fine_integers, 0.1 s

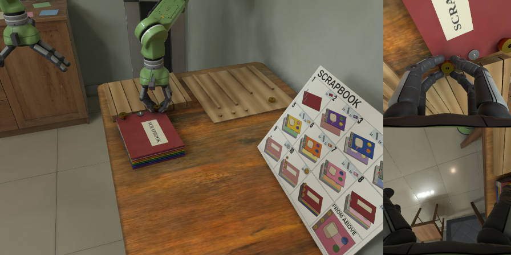R 549 -300 197, 0 0 -100, -7 100 0, 126, tips 18 -100 127, 18 103 129, -18 101 129, -18 -103 128. L 525 74 62, -1 0 -100, 0 -100 0, 10, tips 19 13 147, 18 -13 147, -18 -14 147, -18 14 147. Base. Camera 1448 226 654, -81 -3 -59, -4 100 0
54873,-29960,19749,-1171,31365,-31,12610,1846,-9980,12747,1842,10285,12877,-1842,10117,12932,-1842,-10254,12835,52506,7411,6164,-31404,-35,126,1022,1850,1290,14680,1842,-1332,14665,-1842,-1383,14674,-1842,1379,14684,0,0,0

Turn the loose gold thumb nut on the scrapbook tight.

54890,-29959,19732,-1171,31365,-36,12610,1846,-10061,12668,1842,10278,12884,-1842,10186,12885,-1842,-10248,12843,52524,7351,6192,-30744,-6430,5,78,1850,865,14678,1842,-875,14656,-1842,-936,14671,-1842,779,14684,-7,4,0
